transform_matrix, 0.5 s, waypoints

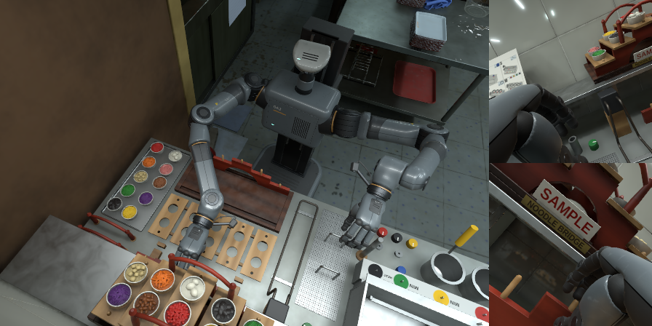R 847 -19 907, 67 7 -74, 73 9 68, 32, tips 16 22 124, 26 71 125, 6 71 124, -15 71 121. L 552 346 1021, 44 -19 -88, -89 -21 -41, 36, tips 17 -20 124, 26 -73 125, 6 -73 125, -15 -73 121. Base. Camera 980 220 1869, -49 -25 -84, -49 87 3
right matrix: -0.111 0.731 0.674 0.847 0.994 0.086 0.070 -0.019 -0.007 0.677 -0.736 0.907; gripper: 0.032; thumb: 0.016 0.022 0.124; index: 0.026 0.071 0.125; middle: 0.006 0.071 0.124; ring: -0.015 0.071 0.121
left matrix: 0.106 -0.890 0.444 0.552 -0.960 -0.208 -0.189 0.346 0.260 -0.406 -0.876 1.021; gripper: 0.036; thumb: 0.017 -0.020 0.124; index: 0.026 -0.073 0.125; middle: 0.006 -0.073 0.125; ring: -0.015 -0.073 0.121
base: 0.000 0.000 0.000

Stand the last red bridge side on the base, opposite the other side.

right matrix: -0.110 0.930 0.350 0.852 0.994 0.105 0.031 -0.018 -0.008 0.351 -0.936 0.876; thumb: 0.016 0.022 0.123
left matrix: 0.105 -0.890 0.444 0.552 -0.960 -0.208 -0.189 0.345 0.261 -0.406 -0.876 1.021; gripper: 0.037; index: 0.026 -0.074 0.125
